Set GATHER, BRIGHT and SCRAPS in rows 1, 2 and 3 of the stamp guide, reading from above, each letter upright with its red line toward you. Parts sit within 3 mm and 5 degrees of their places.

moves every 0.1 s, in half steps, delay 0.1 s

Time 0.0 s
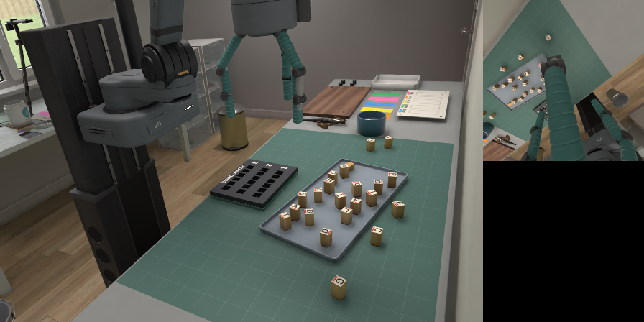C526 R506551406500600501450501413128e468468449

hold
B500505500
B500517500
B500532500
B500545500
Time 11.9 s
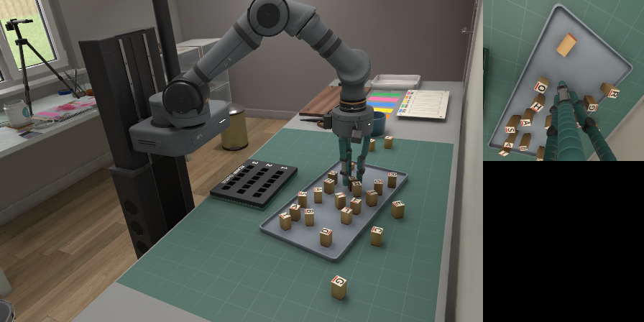C526 R559626469500600500584500555025e513517477

hold
hold
hold
R500498500
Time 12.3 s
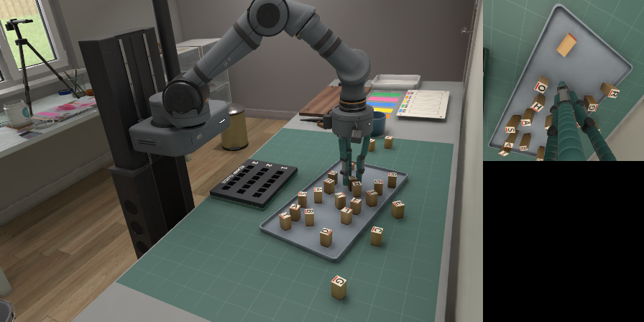C526 R559626469500600500584500555024e513517477

R500478500
R498454501500502500500
R484438508500514500500
R464436519500532500500
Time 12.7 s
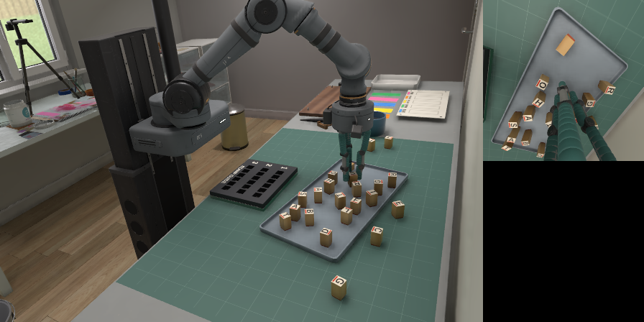C526 R559620469500600500585500553024e509512477

R442454531500556500500
R422480542501574502500
R411496547501584502500
R405498548501590502500
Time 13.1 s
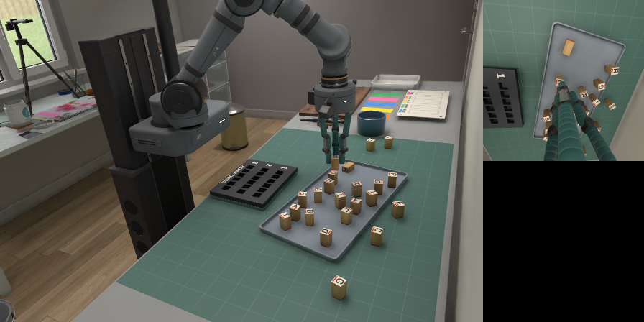C526 R545612477501600499599500510024e496502481

R402500551501592502500
R402500551501592502500
R404500551503592501500
R404500551503594501500
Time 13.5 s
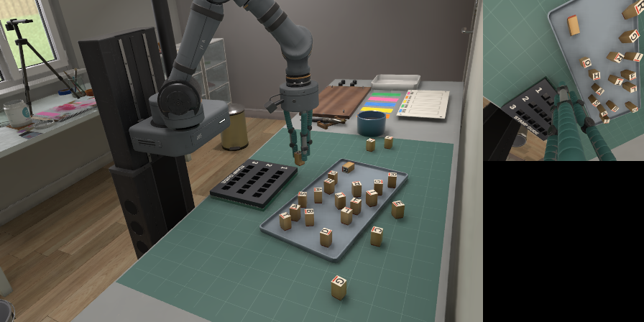C526 R524612488501600499584499445024e481495486

R404500551502594503500e434486510
R406500550502592503500e433490508
R413500546503582501500e435496507
R425502540503572501500e441500508
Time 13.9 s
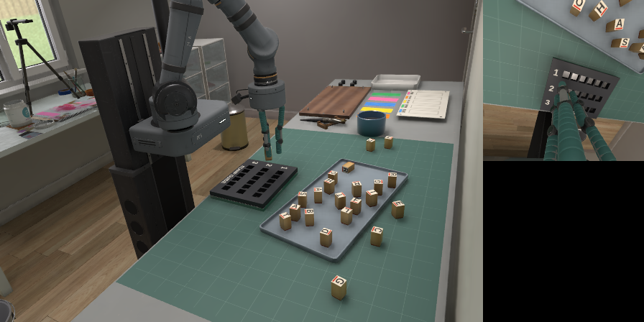C526 R503612498500600499530499405024e466492488

R446514531504554502500e469506511
R465528520504534502500
R485530510502518503500
R496520505501506502500
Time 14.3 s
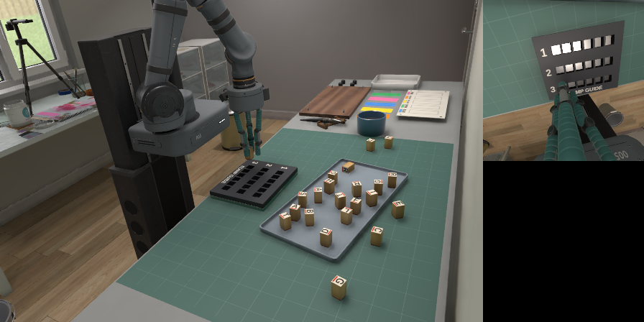C526 R493616504500600500496500400024e463494491

R501510502
R500504500
hold
hold
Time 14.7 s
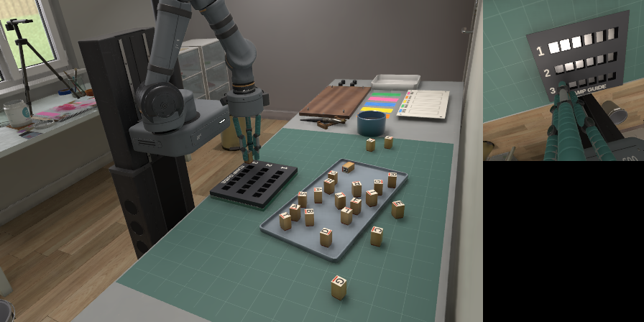C526 R493618504499600500495500400024e464494491

R503510498500496500500
R504522495498494501500
R504522495
R502514499500498500500
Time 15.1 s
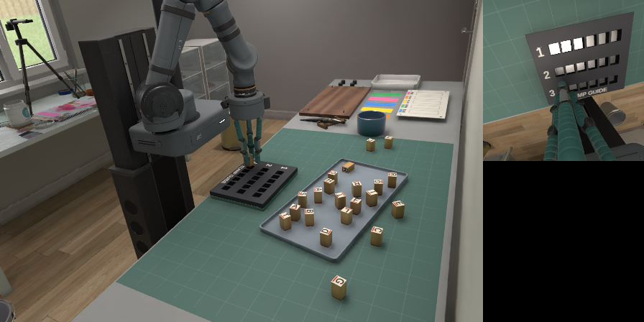C526 R493621504499600499497499400024e468496493

R500512500
R500514500e503510505
R500518500e502514506
R499518498
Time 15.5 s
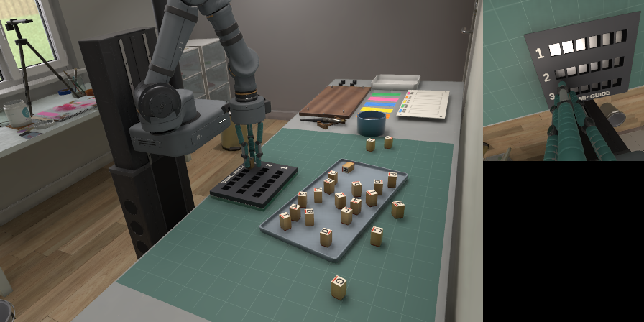C526 R494624504499600500498500400024e469498494

R499510498
hold
hold
R500506500500500500513
hold
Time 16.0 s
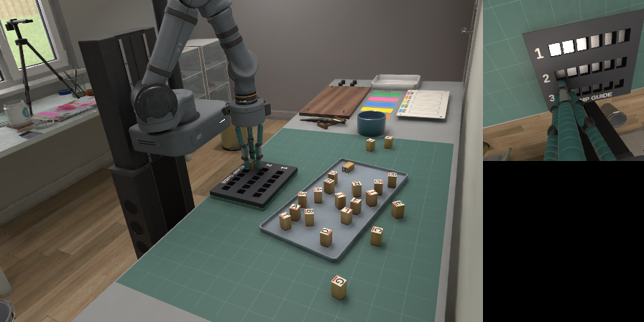C526 R494625504499600500498500400024e470499494

hold
hold
hold
hold
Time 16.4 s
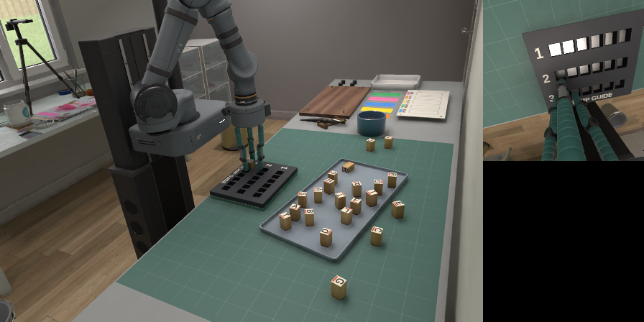C526 R493625504499600500498500400036e470499494

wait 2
R500478500
R502458496
R514458486498504501500
R533472474498510501500
